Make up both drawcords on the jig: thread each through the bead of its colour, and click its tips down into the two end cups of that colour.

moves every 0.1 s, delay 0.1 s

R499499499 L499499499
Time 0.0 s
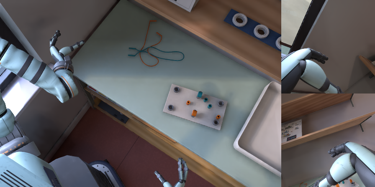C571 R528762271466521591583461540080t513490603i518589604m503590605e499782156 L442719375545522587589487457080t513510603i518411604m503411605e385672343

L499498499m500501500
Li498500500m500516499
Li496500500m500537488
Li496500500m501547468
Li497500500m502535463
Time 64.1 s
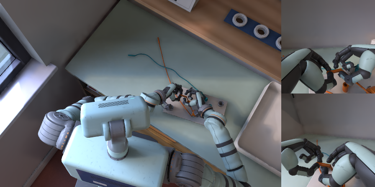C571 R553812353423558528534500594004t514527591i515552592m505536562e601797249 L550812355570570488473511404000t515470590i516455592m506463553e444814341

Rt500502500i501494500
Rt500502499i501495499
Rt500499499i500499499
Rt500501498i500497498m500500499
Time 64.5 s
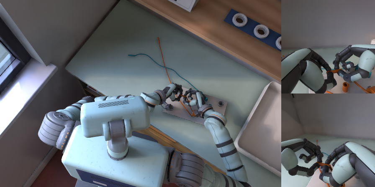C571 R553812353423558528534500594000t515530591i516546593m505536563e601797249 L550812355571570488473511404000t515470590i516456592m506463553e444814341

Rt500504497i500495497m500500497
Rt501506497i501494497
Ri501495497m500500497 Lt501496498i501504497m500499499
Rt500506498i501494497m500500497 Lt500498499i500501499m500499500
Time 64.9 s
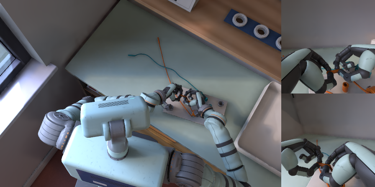C571 R553812353423558528534500594000t515530590i516545592m505536560e601797249 L550812355571570488473511404000t515470590i516456592m506463553e444814341

Rt500505498i501495497 Lt500501500i500499500m500501500
Rt500502499i501496498m500500497 Lt500501500i500498500m500501501
Ri501497498 Lt500502500i500498500
Rm500501498 Lt500502500i500497500
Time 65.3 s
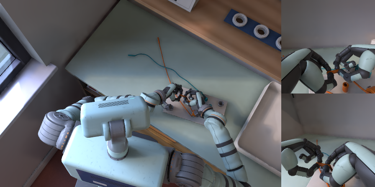C571 R553812353423558528534500594000t515530590i516545592m505537557e601797249 L550812355571570488473511404000t515472590i516454592m506463553e444814341

Lt500506500i499493500m500500501
Lt500506500i499493500m500500504
Lm500500505
Rm500500501 Lt499500500m500500505
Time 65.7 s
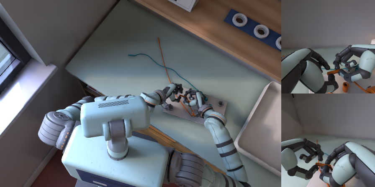C571 R553812353423558528534500594000t515530590i516545592m505537555e601797249 L550812355571570488473511404008t515477590i515448592m506463555e444814341

Lt500497500m500500505
Ri500496498 L495497501
Rt500503499m500500499 L489495503
R499498500501498498500 L480494504e482499508
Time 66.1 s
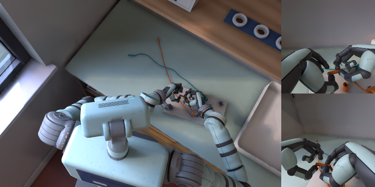C571 R553812353423558528534500594000t515530590i516545592m505537556e601797249 L549811355570570488473511404008t514476590i515446592m506464561e444815342

R499498500503495495500 L471495503499501499500e472498511
R499497499506491490500 L462499498497503499500e462501505
R500497499509488486500 L457503493495504498500e455503499
R501497499511485484500 L457506490495504497500e451501495
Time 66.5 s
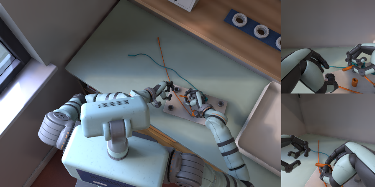C571 R553812353426562525526493596000t514530590i516545592m506537555e604795251 L537810356571569485471509405008t515475590i515446592m506464562e432815344

R501496499511484483500 L458508489495504497500e450499492
R501496499511484483500 L459508489495504497500e450495491
R501497499511484483500 L462508489495504498500e452492491
R500497499511484483500 L471506491496503498500e464491492
